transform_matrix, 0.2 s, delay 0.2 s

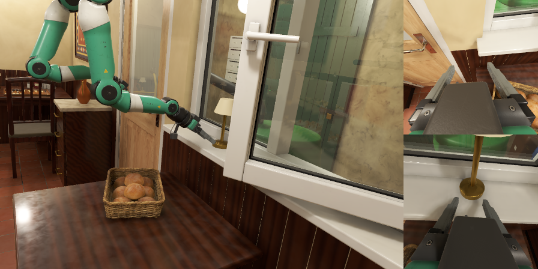R 467 -217 317, 81 -3 -58, -4 -100 0, 59. L 309 200 387, 80 0 -60, 0 -100 0, 80. Base. Camera -234 -1160 665, 55 79 -27, 83 -55 11
right matrix: 0.580 -0.038 0.813 0.467 -0.021 -0.999 -0.032 -0.217 0.814 0.002 -0.581 0.317; gripper: 0.059
left matrix: 0.602 0.002 0.799 0.309 0.001 -1.000 0.002 0.200 0.799 0.000 -0.602 0.387; gripper: 0.080
base: 0.000 0.000 0.000

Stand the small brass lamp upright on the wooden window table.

right matrix: 0.580 -0.038 0.814 0.478 -0.021 -0.999 -0.032 -0.218 0.814 0.001 -0.580 0.318; gripper: 0.048
left matrix: 0.601 0.003 0.799 0.309 0.002 -1.000 0.002 0.200 0.799 0.000 -0.601 0.387
